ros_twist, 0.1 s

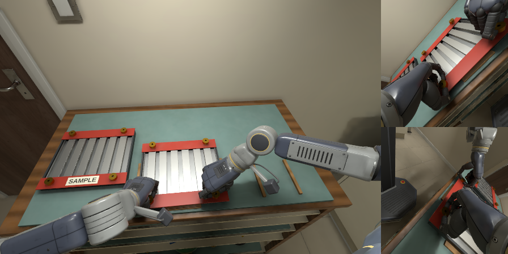R 352 -101 896, 0 -1 -100, -22 98 -1, 8, tips 14 30 106, 18 63 108, 6 44 68, -10 40 60, -21 40 55. L 345 101 893, -1 1 -100, -98 22 1, 7, tips 17 -32 106, 23 -63 107, 6 -44 69, -10 -40 61, -21 -40 55. Base. Camera 113 -5 1456, 69 -6 -72, -8 -100 0

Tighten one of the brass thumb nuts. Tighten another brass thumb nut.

right_twist: {linear: {x: 0.003, y: -0.010, z: -0.004}, angular: {x: -0.03, y: 0.00, z: -1.43}}
right_gripper: {position: 0.000}
right_thumb: {thumb_x: 0.000, thumb_y: 0.000, thumb_z: 0.000}
right_index: {index_x: 0.000, index_y: 0.000, index_z: 0.000}
right_middle: {middle_x: 0.000, middle_y: 0.000, middle_z: -0.010}
right_ring: {ring_x: 0.000, ring_y: 0.004, ring_z: -0.014}
right_little: {little_x: 0.000, little_y: 0.000, little_z: 0.000}
left_twist: {linear: {x: 0.003, y: -0.005, z: -0.001}, angular: {x: -0.03, y: 0.00, z: -1.42}}
left_gripper: {position: 0.000}
left_thumb: {thumb_x: 0.000, thumb_y: 0.000, thumb_z: 0.000}
left_index: {index_x: 0.000, index_y: 0.000, index_z: 0.000}
left_middle: {middle_x: 0.000, middle_y: 0.000, middle_z: 0.000}
left_ring: {ring_x: 0.000, ring_y: 0.000, ring_z: 0.000}
left_little: {little_x: 0.000, little_y: 0.000, little_z: 0.000}
cmd_vel: {linear: {x: 0.000, y: 0.000}, angular: {z: 0.00}}
